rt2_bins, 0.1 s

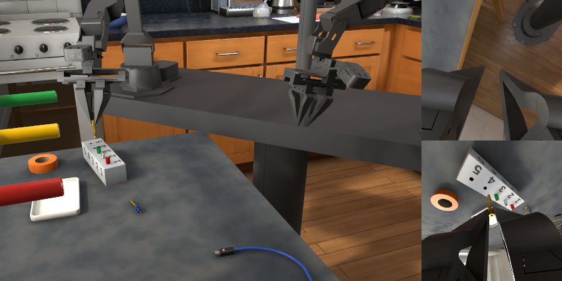R 510 -286 112, 40 19 -90, -37 93 3, 8. L 355 138 119, 17 -15 -97, -80 55 -23, 23. Camera 1178 315 433, -83 -39 -40, -43 90 0

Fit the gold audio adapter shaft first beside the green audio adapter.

0 128 127 125 127 128 128 255 123 135 127 137 124 121 165
